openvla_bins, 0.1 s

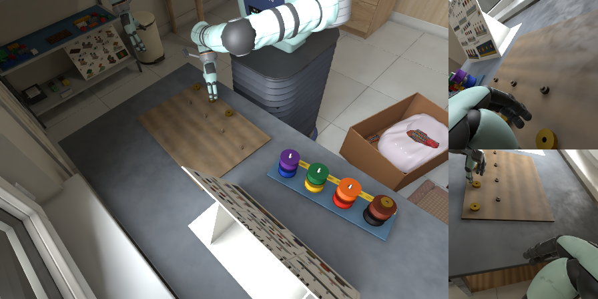R -320 -440 1111, 37 26 89, 5 95 -29, 81, tips 13 -10 103, 18 89 104, 3 90 105. L -47 -213 1054, 7 60 80, -25 -76 60, 39, tips 13 -14 104, 20 -65 106, 5 -65 105. Base. Camera 1500, -7 -60 -80

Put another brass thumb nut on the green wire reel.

128 128 128 128 128 128 255 128 128 128 128 128 128 128 128 128 128 132 132 128 128 128 122 128 128 128 128 128 128 128 128 128 128 128 128
